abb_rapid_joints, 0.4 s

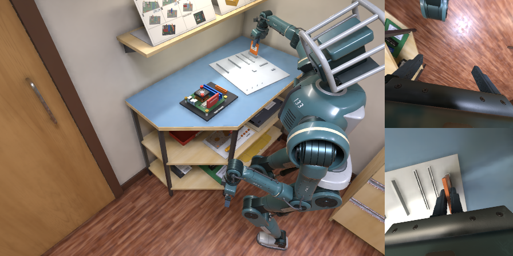R joints 84 82 -77 40 -95 82 -4, 350 -779 891, 16 -13 -98, -63 -77 0, 10. L joints -11 -2 1 126 -2 -114 -2, 290 229 670, 0 0 -100, 0 100 0, 110. Torso joints 305. Base. Camera 274 792 1697, 22 -65 -73, -95 -31 -2
T_ROB_R: MoveAbsJ [83.7,82.3,-77.1,39.6,-94.7,81.7,-3.6], vmax, fine, tool0;
T_ROB_R: g_MoveTo 9.5;
T_ROB_L: MoveAbsJ [-11.3,-1.7,1.0,125.7,-1.7,-114.4,-2.0], vmax, fine, tool0;
T_ROB_L: g_MoveTo 110.0;
Set_torso [304.8];
Set_base [0.0,0.0,0.0];

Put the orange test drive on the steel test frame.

T_ROB_R: MoveAbsJ [84.5,82.3,-76.8,39.5,-95.4,82.5,-3.7], vmax, fine, tool0;
T_ROB_R: g_MoveTo 0.0;
